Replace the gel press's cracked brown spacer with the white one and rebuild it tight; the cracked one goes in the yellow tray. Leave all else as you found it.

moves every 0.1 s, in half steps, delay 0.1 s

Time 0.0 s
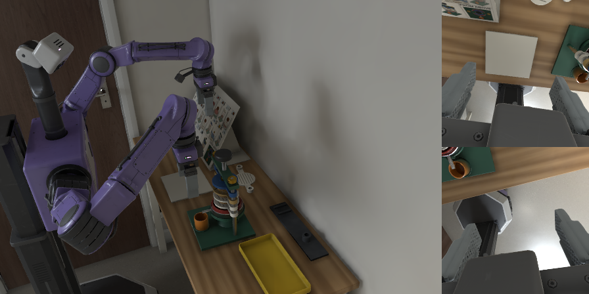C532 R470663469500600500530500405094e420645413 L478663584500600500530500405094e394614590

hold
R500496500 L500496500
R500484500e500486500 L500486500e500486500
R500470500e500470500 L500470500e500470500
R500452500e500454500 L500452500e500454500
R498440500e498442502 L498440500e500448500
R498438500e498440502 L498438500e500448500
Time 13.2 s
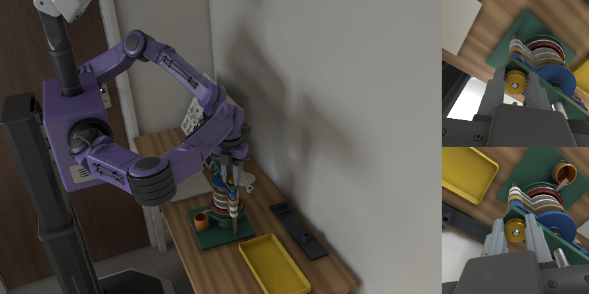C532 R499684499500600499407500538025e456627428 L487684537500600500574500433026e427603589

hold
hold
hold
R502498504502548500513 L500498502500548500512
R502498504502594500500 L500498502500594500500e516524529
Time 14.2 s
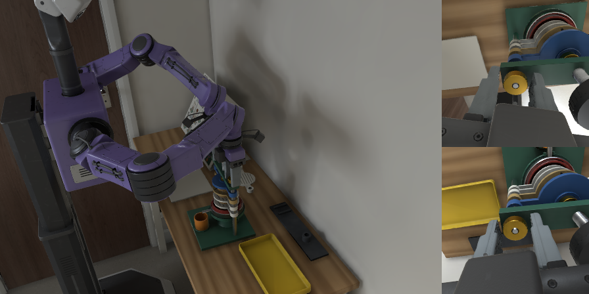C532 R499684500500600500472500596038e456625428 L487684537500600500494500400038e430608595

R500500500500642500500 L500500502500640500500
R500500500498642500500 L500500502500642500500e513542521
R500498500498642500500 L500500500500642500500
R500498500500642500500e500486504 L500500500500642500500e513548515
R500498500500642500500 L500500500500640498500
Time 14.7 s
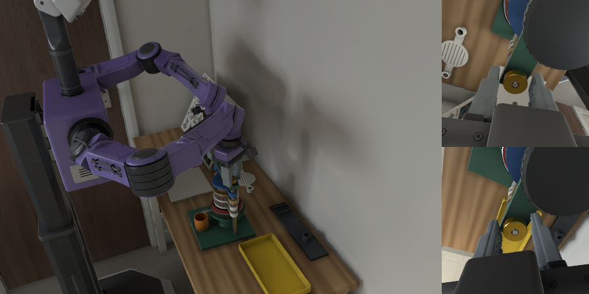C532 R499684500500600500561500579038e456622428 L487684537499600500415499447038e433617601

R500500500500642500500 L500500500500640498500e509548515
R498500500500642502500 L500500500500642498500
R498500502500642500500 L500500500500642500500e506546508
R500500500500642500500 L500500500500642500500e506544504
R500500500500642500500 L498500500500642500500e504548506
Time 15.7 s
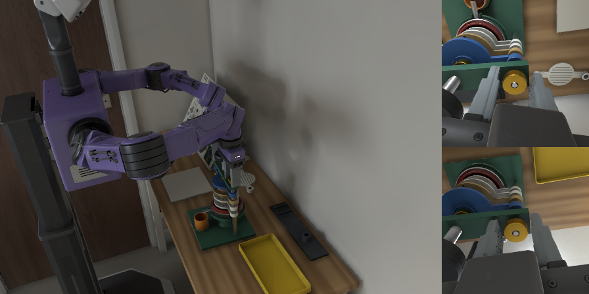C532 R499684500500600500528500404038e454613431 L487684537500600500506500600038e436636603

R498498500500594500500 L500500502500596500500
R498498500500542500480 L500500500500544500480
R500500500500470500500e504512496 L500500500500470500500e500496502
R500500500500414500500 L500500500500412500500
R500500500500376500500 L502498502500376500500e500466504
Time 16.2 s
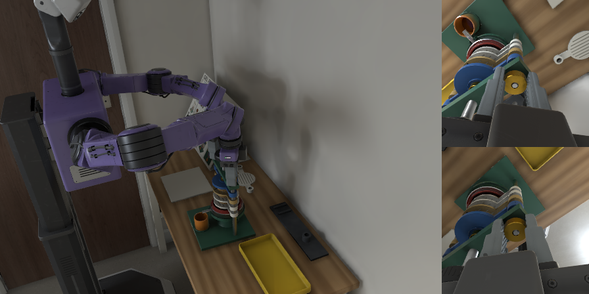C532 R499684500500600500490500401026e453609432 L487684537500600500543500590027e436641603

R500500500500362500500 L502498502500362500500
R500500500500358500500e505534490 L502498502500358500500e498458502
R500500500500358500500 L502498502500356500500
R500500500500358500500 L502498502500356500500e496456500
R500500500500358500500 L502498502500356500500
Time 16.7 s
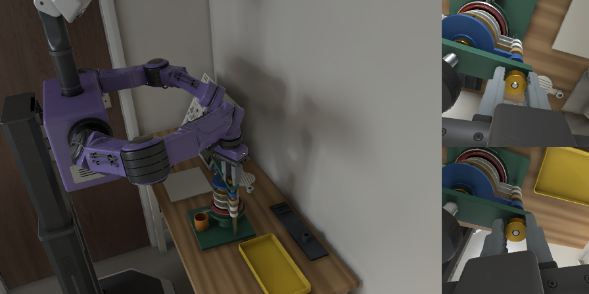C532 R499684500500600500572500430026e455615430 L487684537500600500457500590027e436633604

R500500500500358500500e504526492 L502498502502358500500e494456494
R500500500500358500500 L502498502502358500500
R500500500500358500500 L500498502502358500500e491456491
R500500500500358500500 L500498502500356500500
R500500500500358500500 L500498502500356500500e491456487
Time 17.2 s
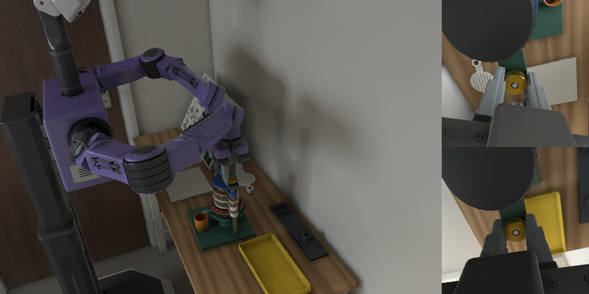C532 R499684500500600500596500527026e455620429 L487684537500600500400500508027e435623603

R502498500500358500500 L500498502500358502500
R502498500500358500500 L500498502500358502500e489458481
R502498500500358500500 L500498502500358502500
R502498500500358500500 L500498502500358500500e486458475
R502498500502358500500 L500498502500358500500
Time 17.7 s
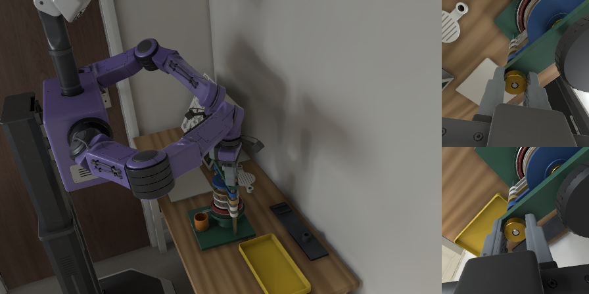C532 R499684500500600500514500599026e456623428 L487684537500600500453500412027e432614599

R502498500502358500490 L500498502500358500500e484462471
R500498500500358500500 L500498502500358500500
R500500500500358500500 L500498502500358500500
R500500500500366500500e502516498 L500498502500366500500e482466465
R500500500500404500500 L500498502500404500500
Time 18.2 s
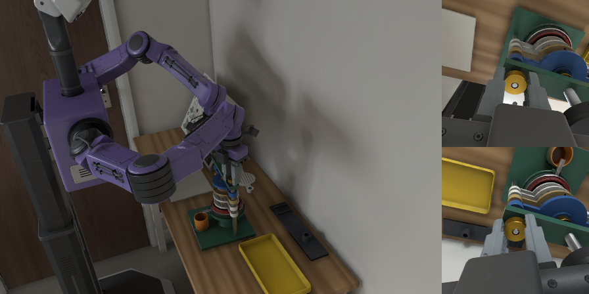C532 R499684500500600500428500570025e456626428 L487684537500600500544500410027e428605593

L500498502500448500500
R500500500500482500500
hold
hold
hold
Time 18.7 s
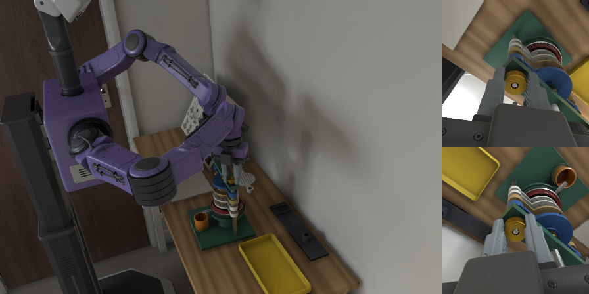C532 R499684500500600500406500534025e456627428 L487684537500600499577500437027e427602590

R500500500500548500513 L500498502502548500512
R500500500500594500500 L500498502502594500500e516524525
R500500502500630500500 L500500500500630500500
R500500502500640500500 L500500500500640500500
R500498502500642500500 L500502500500642500500e520542533
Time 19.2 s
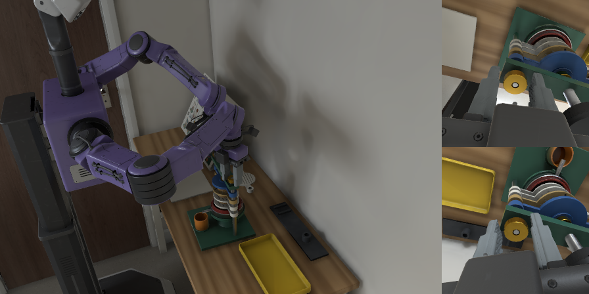C532 R499684500500600500435500576038e456626428 L487684537500600500535500406039e428605593

R500498500500642500500 L500500500500642500500
R498500500500642500500e498492500 L500500500500642500500
R500500500498640500500 L500500502500642500500
R500500500498642500500 L500500500500642500500e513546523
R500498500498642500500 L500500500500640500500
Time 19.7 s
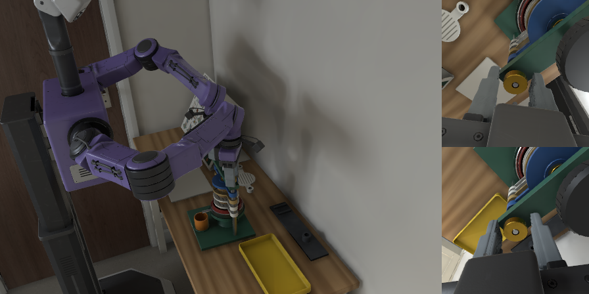C532 R499684500500600500524500597038e456624428 L487684537500600500445500417039e432614599

R498498500500642500500 L500500500500640500500e513548515
R498500500500642500500 L500500500500640500500
R498500500500642500500e498486502 L500500500500642500500e509548511
R500500500500642500500 L500500502500642500500
R500500500500642500500 L500500502500642500500e507550510
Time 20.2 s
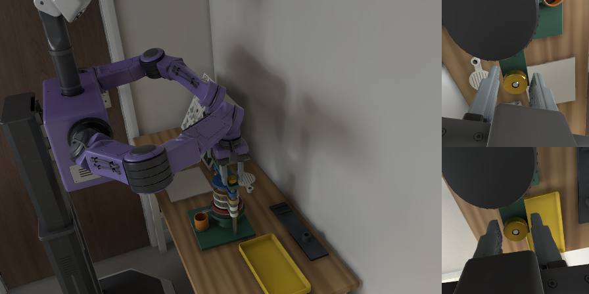C532 R499684500500600500598500518038e455620428 L487684537499600500401499516039e435623602

R500500500500642500500 L500500500500642498500
R500500500500642502500e498478508 L500500500500642498500
R500500500500642502500 L498500500500642500500
R500498500500642500500 L500500500500642500500e502546500
R500498500498642500500 L500500500500642500500
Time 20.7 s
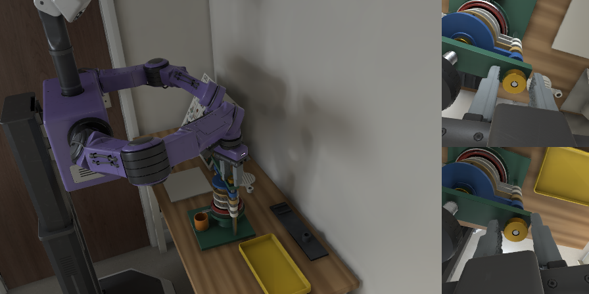C532 R499684500500600500565500424038e455616430 L487684537500600500465500594039e436633604

R500498502500642500500e495468512 L500500500500642500500e502548496
R500498500500634500500 L500500500500634500500
R500500500500594500500 L500500500500594500500
R500500500500542500480 L500500500500542500480
R500500500500472500500e504514494 L500500500500470500500e500494502
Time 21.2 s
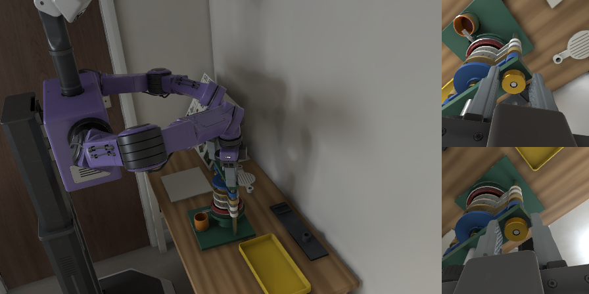C532 R499684500500600500480500402038e453609432 L487684537500600500552500585039e436641603

R500500500500414500500 L500500502500412500500
R500500500500376500500 L500500502500376500500e500468506
R500500500500362500500 L500500502500362500500
R500500500500358500500e505534488 L500500502500358500500e496458502
R500500500500358500490 L500500502500356500490
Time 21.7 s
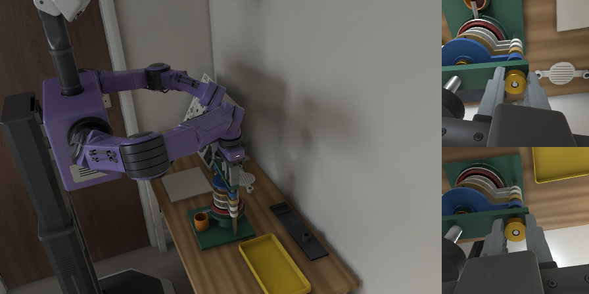C532 R499684500500600500547500411026e454613431 L487684537500600500487500599026e436637603

R500500500500358500500 L500500502500356500500e498456498
R500500500500358500500 L500500502502356500500
R500500500500358500500 L500500502500358500500e496458494
R500500500500358500500 L500500502500358500500
R500500500500358500500 L500500502500358502500e493458490
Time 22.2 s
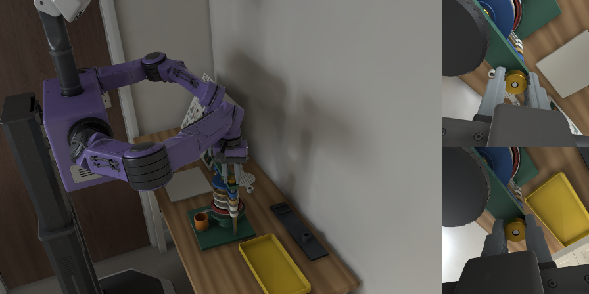C532 R499684500500600500600500496025e455618429 L487684537500600500407500538026e435627603

R500498500500358500500e502520494 L500500502500358502500
R500498500500358500500 L500500502500358502500
R500498500500358500500 L500500502502358500500e489456481
R500498500500358500500 L502500502502358500500
R500498500500358500500 L502500502502358500500e487458477
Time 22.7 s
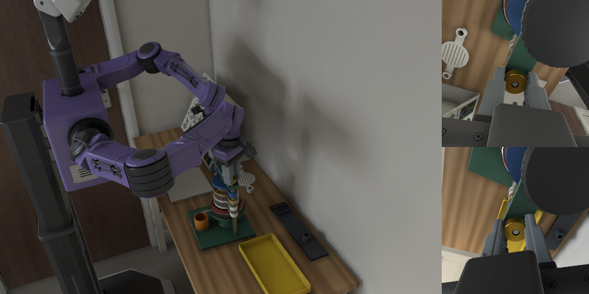C532 R499684500500600500553500585025e456622428 L487684537500600500421500439026e433617601

R502498500500358500500 L502500502500358500500
R502498500500358502500 L502500502500358500500e484460475
R502498500500358502500 L502500502500358500500
R502498500500358500500 L502500502500358500500e484464469
R500498500500358500500 L502500502500358500500
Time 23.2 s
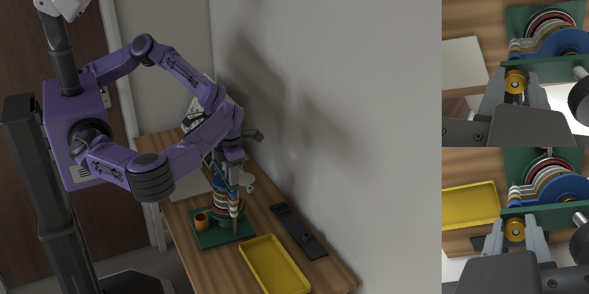C532 R499684500500600500463500593025e456625428 L487684537500600500503500400026e430609596

R500498500500366500500e502516498 L502500502500364500500
R500498500500404500500 L502500502500404500500
R500498502500448500500 L500500502502448500500
hold
hold
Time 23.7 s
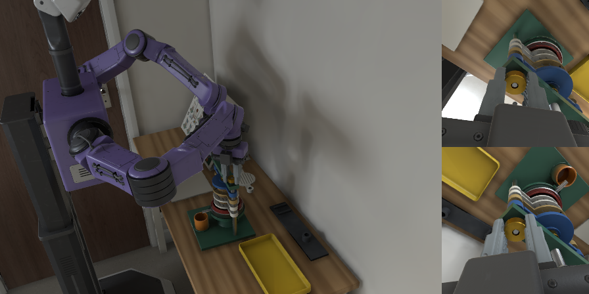C532 R499684500500600500406500535025e456628427 L487684537500600500577500436025e427602590

hold
hold
R500500502500546500514 L500500500500548500513e509514515
R500500502500594500500 L500500500500594500500
R500500500500628500500 L500500502500628500500
R500500500500638500500 L500500502500638500500e518538533
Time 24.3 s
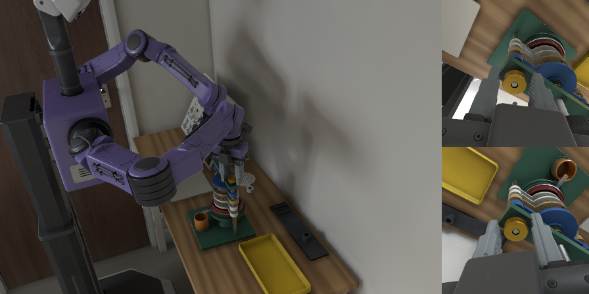C532 R499684500500600500416500554039e456627428 L487684537500600500561500421038e428604591

R500500500500642500500 L500500500500642500500
R500500500500642500500 L500500500500642500500e518544531
R500498500500642500500 L500500500500642498500
R500500500500642500500 L500500500500640498500e516544527
R498500500500642500500 L498500500500642500500
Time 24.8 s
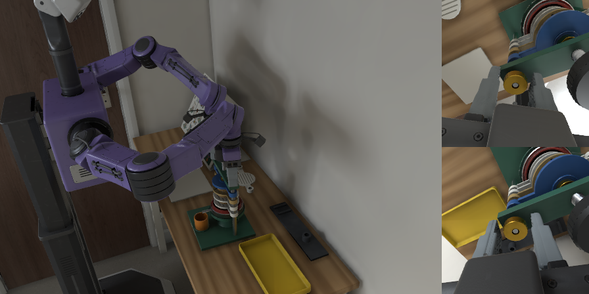C532 R499684500500600500503500600039e456624428 L487684537500600500463500407038e431612598

R498500500500642500500e498490502 L500500500500642500500e513548519
R500498500500642502500 L500500500500642500500
R500500500500642502500 L500500500500640500500e509546515
R500500500500642502500 L500500502500640498500
R500500500498642500500e498484504 L500500502500642498500e511546509
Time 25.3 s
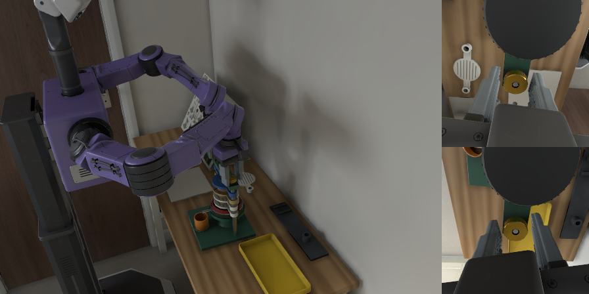C532 R499684500500600500582500557039e455621428 L487684537500600500403500475038e434621602

R500498500498642500500 L500500500500642498500
R500498502498642500500 L500500500500642500500e506548504
R500500500500642500500 L500500500500642500500
R500500500500642500500 L500500500500642500500e504546500
R498500500500642500500 L500500500500642498500
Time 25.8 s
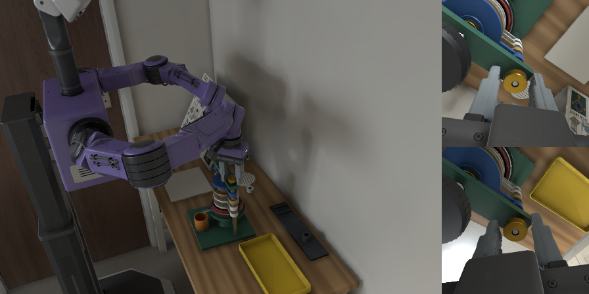C532 R499684500500600500585500447039e455617429 L487684537500600500438500578038e436631604

R498498500500642500500e494474508 L500500500500642498500e502546496
R498498500500642500500 L498498500500642500500
R500500500500634500500e495470510 L498500500500634500500e500544492
R500500500500596500500 L500500500500594500500
R500500500500544500479 L500502500500542500480
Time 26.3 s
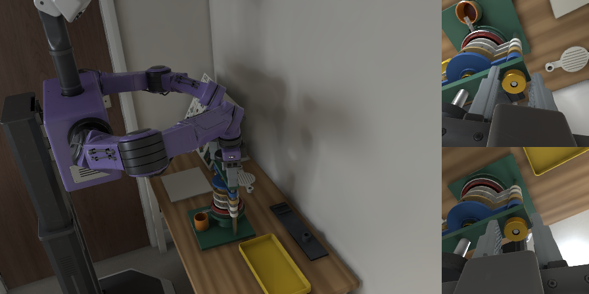C532 R499684500500600500508500400039e454610431 L487684537500600500527500596038e436640603

R500498500500470500500 L500500500500470500500
R500500500500412500500e506526492 L500500500500412500500e500474506
R500500500500376500500 L500498502500376500500
R500500500500362500500 L500498502502362500500e500460502
R500500500500358500500 L500498502502358500500
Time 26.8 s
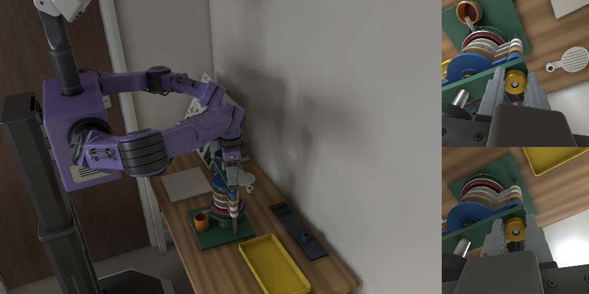C532 R499684500500600500517500402026e454612431 L487684537500600499517501598026e436638603

R500500500500358500500e505532490 L500498502502356500500e498458500
R500500500500358500500 L500498502500358500500
R500500500500358500500 L500498502500358500500e496456498
R500500500500358500500 L500498502500358500500
R500500500500358500500 L500498502502358500500e493456490
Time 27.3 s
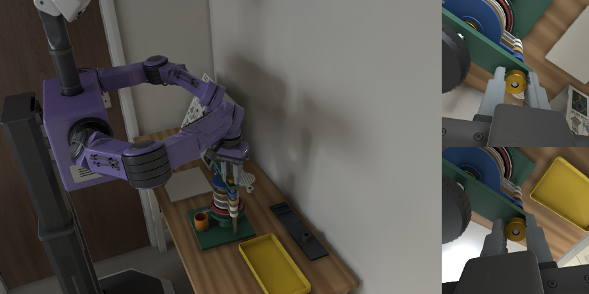C532 R499684500500600500594500466026e455618429 L487684537500600499424500564026e435629604

R500500500500358500500 L500498502502358500500
R500500500500358500500 L500498500500358500500e491456489
R500500500500358500500 L500498500500358500490
R500500500500358500500 L500498500500358500500e489456485
R500500500502358500500 L500498500500358500500
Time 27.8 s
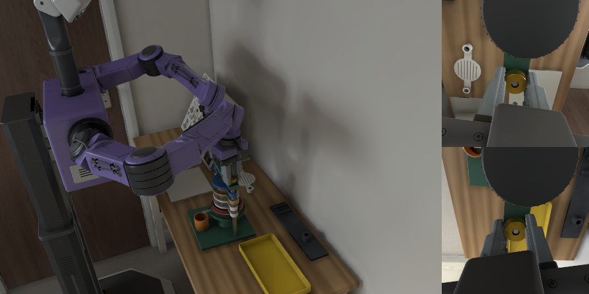C532 R499684500500600500583500556026e456622428 L487684537500600500403500476026e434619602

R502500500500358500500e502520496 L502498500500358500500e487458479
R502498500500358500500 L502498502500358500500
R502498500500358500500 L502498502500358500500e484460475
R502498500502358500500 L502498502500358500500
R502498500500358500500 L502498502500358500500e482464471
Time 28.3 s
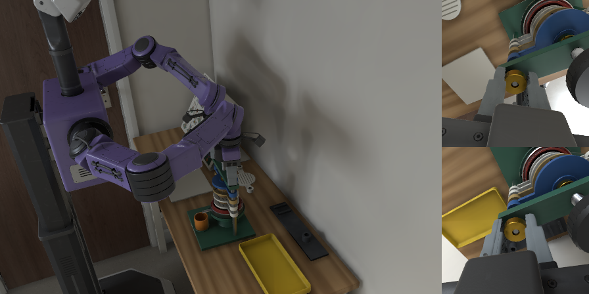C532 R499684500500600500483500599026e456625428 L487684537500600500482500402026e431610597

R502498500500358500500 L500500502500358500500
R500498500500366500500 L500500502500366500500
R500500500500404500500 L500500502500404500500
hold
R500500502500482500500 L500500502500482500500
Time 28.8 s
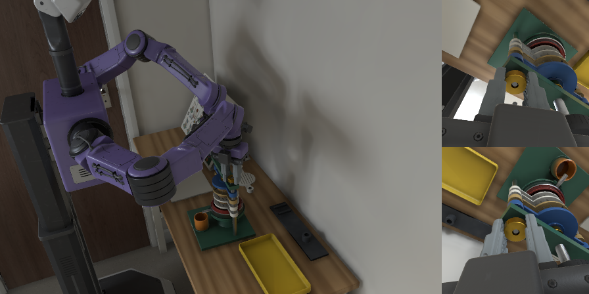C532 R499684500500600500409500541026e456627427 L487683537500600500572500430025e427603590

hold
hold
hold
hold
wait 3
R500500502500546500512 L500500502500548500513e511514517
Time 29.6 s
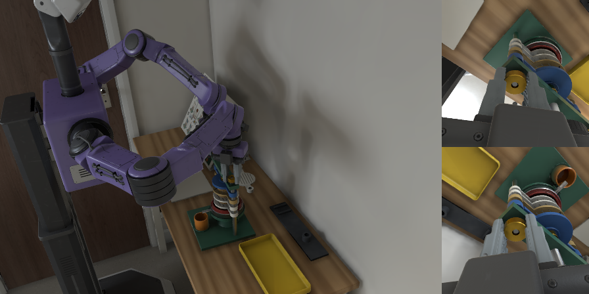C532 R499684500500600500406500534026e456627427 L487683537500600500577500436025e426602589

R500500502500592500500 L500500502500594500500
R500500502500628500500e500492502 L500500502500628500500e522536535
R500500502500638500500 L500500500500638500500
R500500500500642500500 L500500500500640500500e520542531
R500498500500642500500 L500498498500642500500
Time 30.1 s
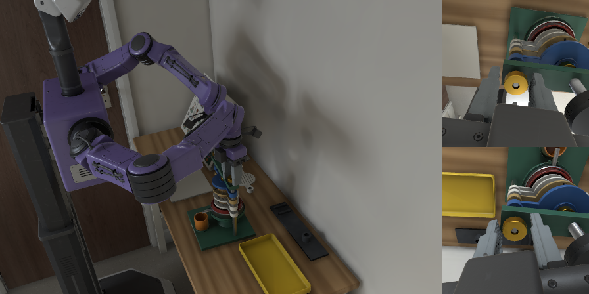C532 R499684500500600500452500588038e456626428 L487684537500600500515500401038e429607594

R500498500500642500500 L500500500500642500500e516542527
R500498502500642500500 L500500500500642500500
R500500500500642500500e498490502 L500500502500642500500e513546523
R500500500500642500500 L500500500500640500500
R498500500500642502500 L500500500500640500500e511548519
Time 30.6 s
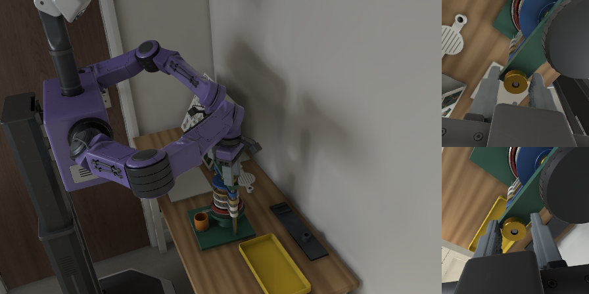C532 R499683500500600500543500590038e456623428 L487683537500600500428500430038e433616600

R498500500500642502500 L500500500500642498500
R500500500500642500500e498484504 L500500502500642500500e509546513
R500500500498642500500 L500500500500642500500
R500498500498642500500 L500500500500642500500e506548508
R500498500500642500500 L500500500500642500500
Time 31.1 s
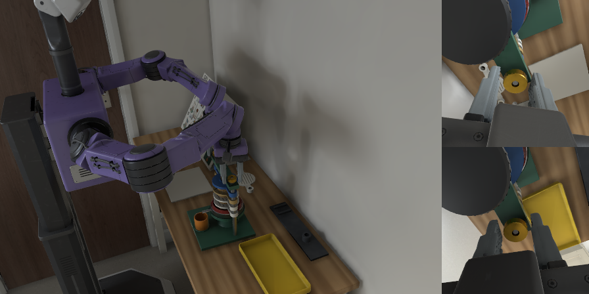C532 R499684500500600500600500497038e455620429 L487683537500600500407500537038e435625603

R500500500500642500500e496480506 L500500500500642500500e504548506
R500500500500642500500 L500500500500640500500
R500500500500642502500 L500500500500640500500e502546500
R500498500500642500500e497472510 L500500500500642500500
R498500500500642500500 L498500500498642500500
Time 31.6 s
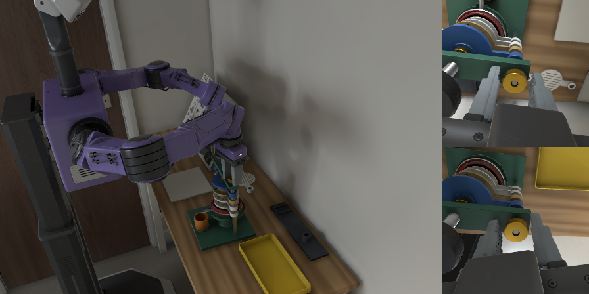C532 R499684500500600500556500417038e454614430 L487683537500600500475500597038e436635603

R498500500500634500500e495472510 L498500500500634500500e500542496
R498500502500596500500 L500500500500594500500
R500498502500544500480 L500500500500544500480
R500498500500470500500 L500500500500472500500
R500500500500412500500e506526492 L500500502500414498500e500474508
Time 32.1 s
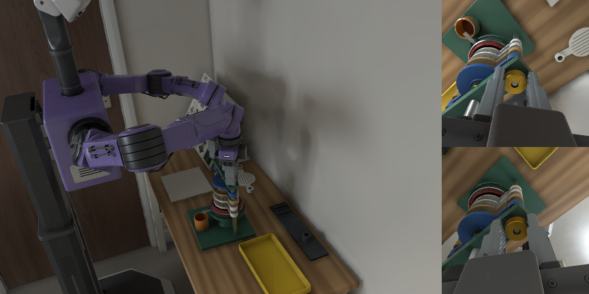C532 R499684500500600500479500402027e453609432 L487683537499600500553500585026e436642602

R500500502500376500500 L500500502500374498500
R500500502502362500500 L500500502500360500500e500460504
R500500502502358500500 L500500502500358500500
R500500502500356500500 L500500502500358500500e498458500
R500500502500356500500 L500500502500358500500
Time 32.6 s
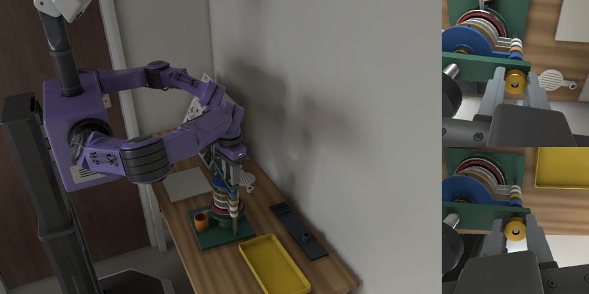C532 R499683500500600500555500417026e454614430 L487683537500600500476500597026e436635604

R500500502500358500500 L500500502500358500500e496458498
R500500502500358500500e504526492 L500500502500358500500
R500500502500358502500 L500500502500358500500
R500500502500358502500 L500500502500358500500e493456490
R500500502500358500500 L500500502500358500500
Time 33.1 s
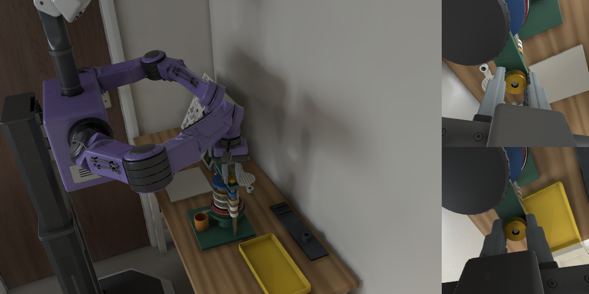C532 R499683500500600500600500507026e455619429 L487683537500600500404500527026e435625603

R500498502500358500500 L500500502500358500500e491458487
R500498502500358500500 L500500502500358500500
R500498502500358502500 L500500502500358500500
R500498502500358500500e504518498 L500500502500358500500e487458477
R500498502500358500500 L500500502500358500500
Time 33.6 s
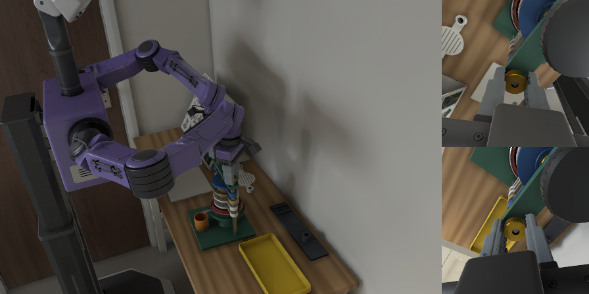C532 R499683500500600500535500594026e456623428 L487683537500600500436500423026e433615600

R500498502500358500500 L500500502500358500500e486464475
R500498502500358500500 L500500502500358500500
R500498502500358500500 L500500502500358500500
R500498502500358500500 L500500502500358500500e482464467
R500498502500366500500 L500500502500366500500
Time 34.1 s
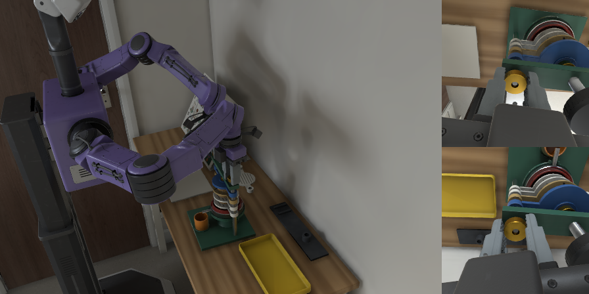C532 R499683500500600500436500577026e456626428 L487683537500600500535500406026e429607594

R500498502500404500500 L500500502500406500500
R500498502500448500500 L500500502500450500500
hold
hold
hold
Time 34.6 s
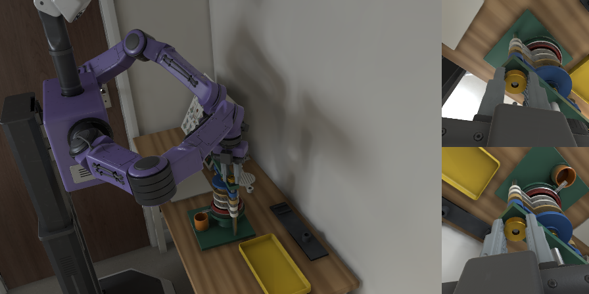C532 R499683500500600500406500534026e456627428 L487683537500600500577500436026e427602590

hold
R500500502500546500512 L500500502500546500512
R500500502500594500500e500498500 L500500502500594500500e516524527
R500500502500628500500 L500500502500628500500
R500500502500638500500 L502500502500638500500e520540537
R500500500500642500500 L500500500500640500500
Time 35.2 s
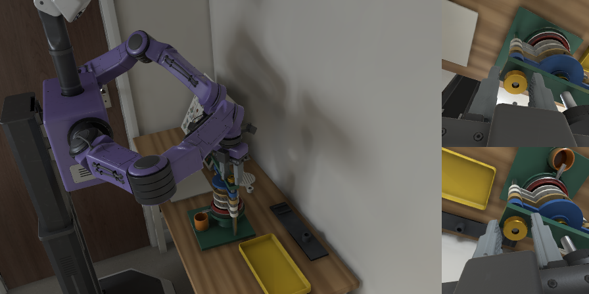C532 R499683500500600500421500562038e456626428 L487683537500600500553500415038e429605593

R500498500500642500500 L500500498500642500500e518544529
R498500500500642500500 L500498500500642500500
R498500500500642500500 L500500500500642500500e514544525
R498500500500642500500 L500500502500642500500
R500500500500642502500e498488502 L500500500500642500500e511546521
